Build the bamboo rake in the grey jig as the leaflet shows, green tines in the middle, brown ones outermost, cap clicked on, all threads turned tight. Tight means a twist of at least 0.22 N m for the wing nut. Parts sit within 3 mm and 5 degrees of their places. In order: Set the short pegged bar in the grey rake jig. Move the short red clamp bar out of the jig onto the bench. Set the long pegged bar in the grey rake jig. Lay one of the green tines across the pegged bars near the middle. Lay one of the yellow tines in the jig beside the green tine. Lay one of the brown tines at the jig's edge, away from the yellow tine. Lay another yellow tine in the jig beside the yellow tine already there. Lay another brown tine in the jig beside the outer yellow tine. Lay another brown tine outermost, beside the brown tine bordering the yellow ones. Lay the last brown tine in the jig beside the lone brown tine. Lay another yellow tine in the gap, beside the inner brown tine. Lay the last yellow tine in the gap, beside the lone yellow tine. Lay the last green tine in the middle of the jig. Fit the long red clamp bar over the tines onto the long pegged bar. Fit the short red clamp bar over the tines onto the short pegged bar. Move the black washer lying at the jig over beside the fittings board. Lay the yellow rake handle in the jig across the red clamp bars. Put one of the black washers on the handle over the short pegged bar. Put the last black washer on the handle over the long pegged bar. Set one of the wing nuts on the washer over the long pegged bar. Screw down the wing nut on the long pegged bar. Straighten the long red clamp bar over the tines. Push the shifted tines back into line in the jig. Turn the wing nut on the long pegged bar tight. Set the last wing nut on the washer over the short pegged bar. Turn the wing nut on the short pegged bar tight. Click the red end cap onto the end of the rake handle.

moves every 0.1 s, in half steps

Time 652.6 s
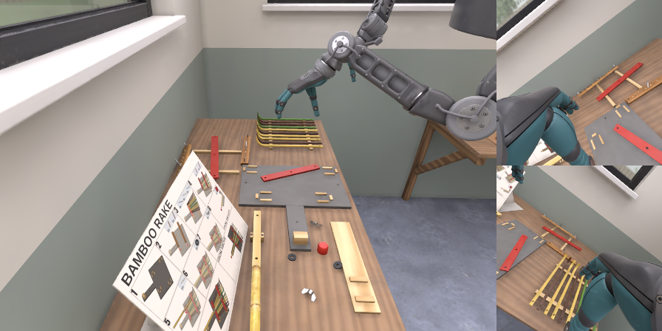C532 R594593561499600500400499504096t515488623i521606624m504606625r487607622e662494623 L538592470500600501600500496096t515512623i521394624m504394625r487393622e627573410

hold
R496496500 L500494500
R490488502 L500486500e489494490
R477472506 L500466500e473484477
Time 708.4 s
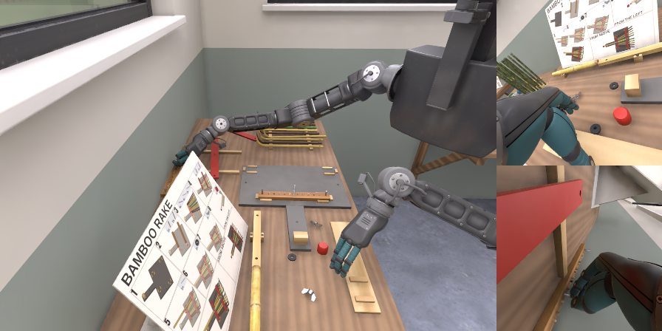C532 R429658504413550504495500400001t515538625i524554626m506555625r490540565e556628550 L564655384500600500579500562096t515512623i521394624m504394625r487393622e666628364

Rr500500497
Rt501506498r500500497
hold
Rr500501497
hold
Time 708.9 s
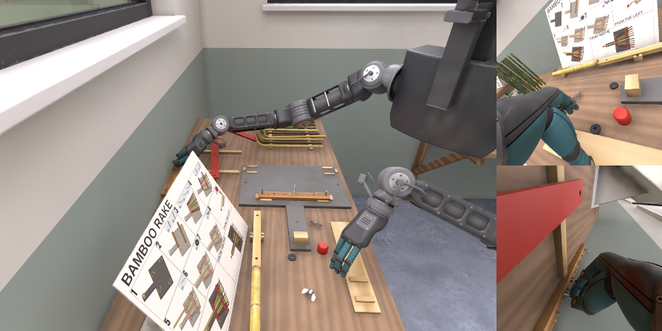C532 R429658504413550504495500400001t515538625i524554626m506554625r490541560e556628550 L564655384500600500579500562096t515512623i521394624m504394625r487393622e666628364

R503494499
R504488500
R506480501
R506476501
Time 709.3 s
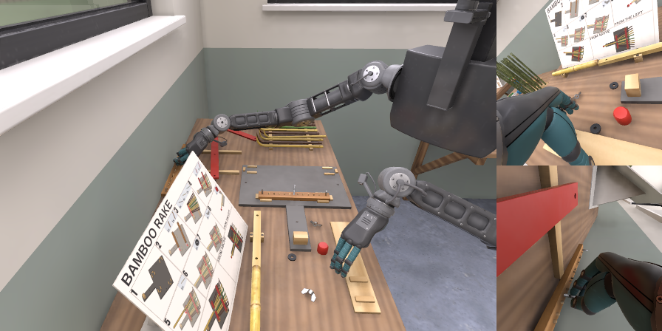C532 R430656504413550504495500400001t516538625i524554626m506554625r490541559e556627551 L564655384500600500579500562096t515512623i521394624m504394625r487393622e666628364

R506476501
R504480500
hold
R502496501499500502500
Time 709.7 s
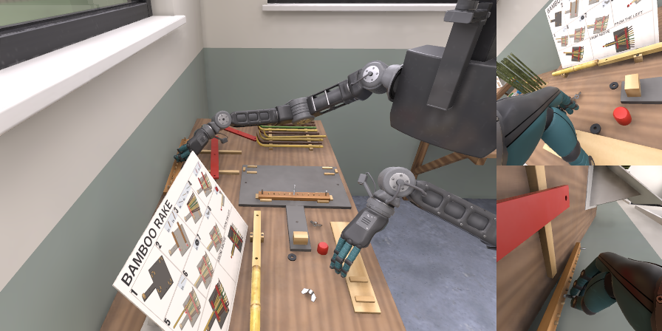C532 R431652504413550504495500400001t516539625i524554626m506554625r490541559e557626554 L564655384500600500579500562096t515512623i521394624m504394625r487393622e666628364

hold
hold
R509494500
R517490502498500499500
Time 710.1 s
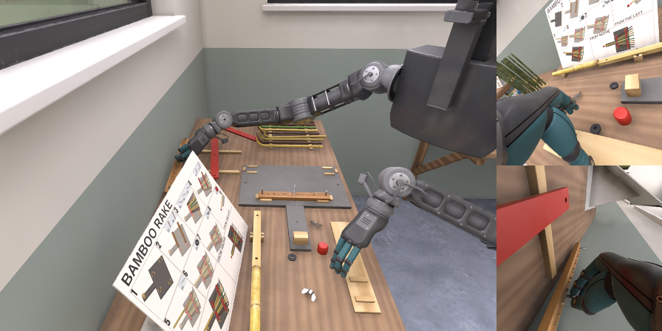C532 R432652504413549504495499400001t516539625i524554626m506554625r490541559e557627555 L564655384500600500579500562096t515512623i521394624m504394625r487393622e666628364

R529492510497500496500
R535498515495502493500
R537498519493502492500
R537498521494502490500
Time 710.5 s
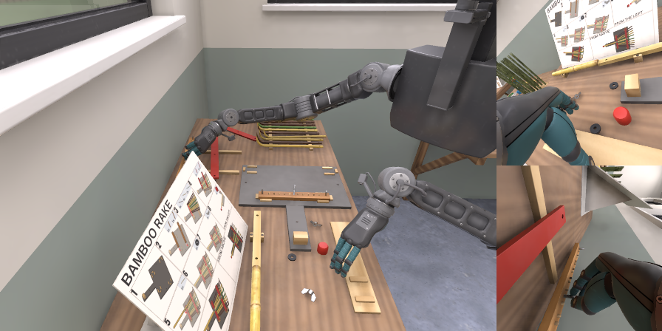C532 R439651507415553503494495400000t516539625i524554626m506554625r490541559e562626562 L564655384500600500579500562096t515512623i521394624m504394625r487393622e666628364

R537498521496502491500
R537498521496502491500
R535504520495502493500
R529508517495502493500
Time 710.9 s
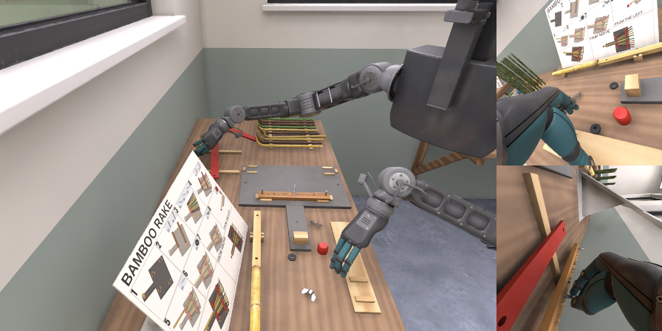C532 R447652512419558502492493401000t516539624i524554626m506554625r490541559e567625569 L564655384500600500579500562096t515512623i521394624m504394625r487393622e666628364

R518516509
R505520503t500505499i499497499m500499500
R498516499t500502500i500499500
Rt500499500i500501500m500501500
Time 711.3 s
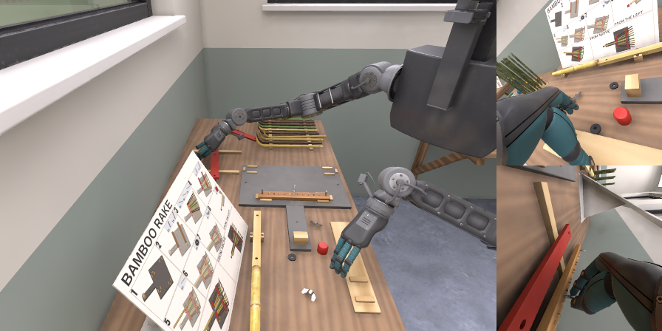C532 R448655512419559502491491401001t515538625i525554626m506555625r490541559e569626570 L564655384500600500579500562096t515512623i521394624m504394625r487393622e666628364

Rt500497500i500503500m500503500
Rt500495500i500505500m500505500
Rt500492500i500510500m500509500r500499503
Rt500495500i499507500m500506500r500499505
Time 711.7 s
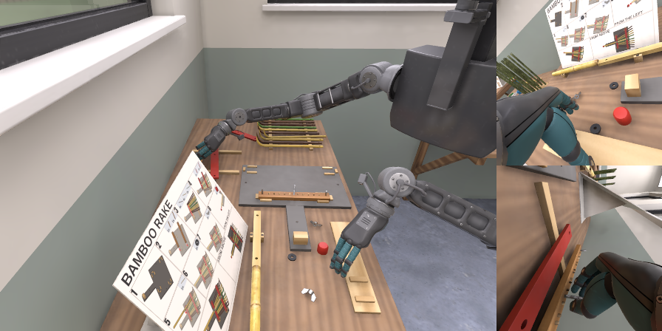C532 R448655512419559502491492401015t515532625i524562626m506562625r490541561e569626570 L564655384500600500579500562096t515512623i521394624m504394625r487393622e666628364

Ri499504499r500499505
hold
Rr500500502
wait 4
R506496501
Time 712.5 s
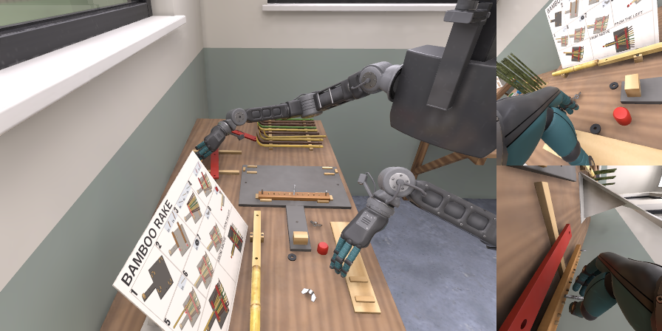C532 R448655512419559502491492401018t515530625i523564625m506563625r490540566e569626570 L564655384500600500579500562096t515512623i521394624m504394625r487393622e666628364

R512492499
R520486501
R523482498
R522486500
